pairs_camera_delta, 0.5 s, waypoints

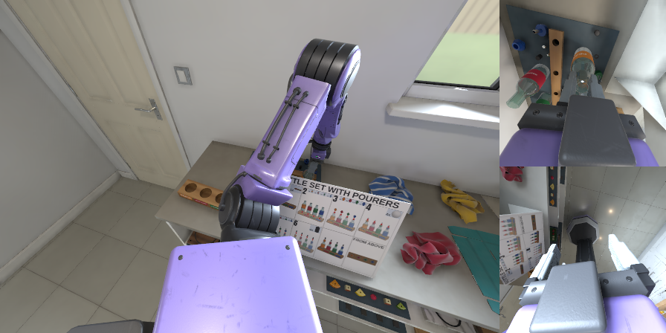R 438 271 113, 0 70 72, 9 71 -69, 94. L 277 5 746, 0 70 72, -30 68 -66, 25. Base. Head 85 46. Camera 703, 0 -70 -72

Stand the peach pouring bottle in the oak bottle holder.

R: position x=-1 y=+1 z=-1 rotation rx=+0.1 ry=+0.0 rz=+0.0 | L: position x=-49 y=-67 z=-72 rotation rx=+0.0 ry=-5.3 rz=-5.6 grip=-25 | base forward=+0 left=+0 turn_left=+0.0 | head pan=-0.1 tilt=+0.0
